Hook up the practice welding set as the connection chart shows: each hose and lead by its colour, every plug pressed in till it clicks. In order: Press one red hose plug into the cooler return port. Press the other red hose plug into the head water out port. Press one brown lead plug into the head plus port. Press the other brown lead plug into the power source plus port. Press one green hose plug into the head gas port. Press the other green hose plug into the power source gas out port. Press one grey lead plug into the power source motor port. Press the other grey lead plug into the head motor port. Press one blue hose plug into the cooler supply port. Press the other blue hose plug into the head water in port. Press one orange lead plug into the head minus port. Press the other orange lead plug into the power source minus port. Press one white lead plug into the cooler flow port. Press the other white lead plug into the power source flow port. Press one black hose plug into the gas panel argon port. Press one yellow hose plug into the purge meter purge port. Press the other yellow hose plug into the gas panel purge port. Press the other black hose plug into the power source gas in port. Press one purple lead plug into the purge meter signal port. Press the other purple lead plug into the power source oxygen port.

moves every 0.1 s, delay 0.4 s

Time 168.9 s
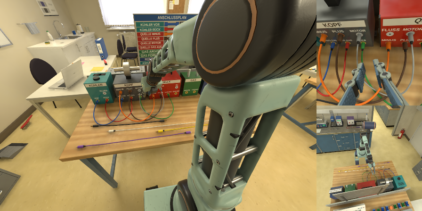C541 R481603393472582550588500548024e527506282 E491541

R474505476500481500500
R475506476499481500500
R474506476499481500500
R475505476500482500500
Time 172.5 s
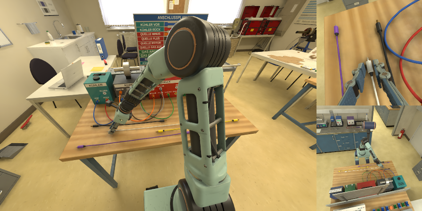C541 R433632345444582492486500599019e520515306 E491541

R500495500
R500487500
R498478503500503500500
R496471506500507500500
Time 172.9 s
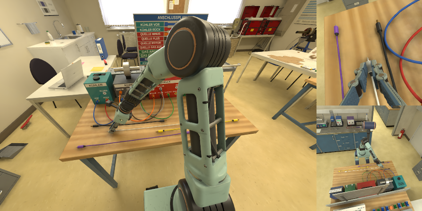C541 R433632345444582492486500599013e520515306 E491541

R493471509500512500500
R491478511499516500500
R489486514500517500500
R487490517500518500500
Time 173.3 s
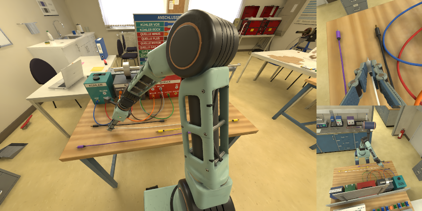C541 R432626346443582494489500599013e521513302 E491541

R487492518500518501500
R487492518500518501500
R487491518501519500500
R486490517501519500500
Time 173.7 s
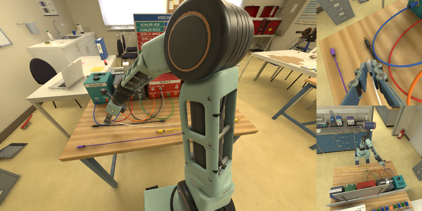C541 R428617352444582507512500599013e519510294 E491541

R486489516500518500500
R488490516500518500500
R488490517500519500500
R487490517500519501500
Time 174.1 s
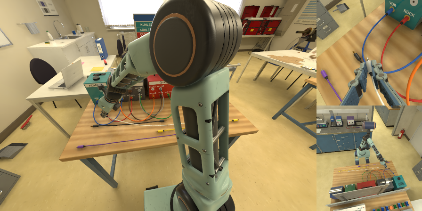C541 R422614359448582522539500592013e514510292 E491541

R487491518500518500500
R487492518500519500500
R487494518500519500500
R487496518501519500500e467515492
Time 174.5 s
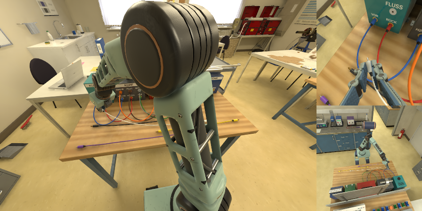C541 R417609367455583535562500578013e506511288 E491541

R487499519501518500500e465518494
R486500518500518500500
R488502519500518501500
R489504520501518501500
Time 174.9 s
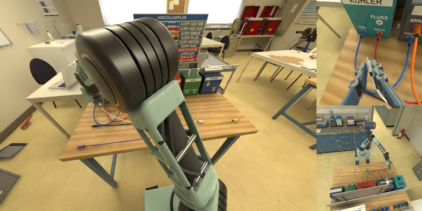C541 R411606374467583545581500558013e494515285 E491541

R491506523501517500500
R493509527500514500500
R496508527500510500500
R497504522
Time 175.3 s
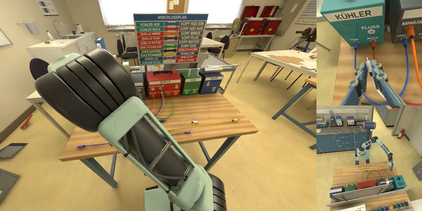C541 R405606382480583553594500534013e480523284 E491541

R498501514
R499500506
hold
hold
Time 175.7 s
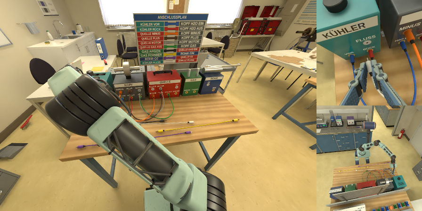C541 R402609393491583555599500516013e469536290 E491541

hold
R503500503
R504500506501501500500
R504500508
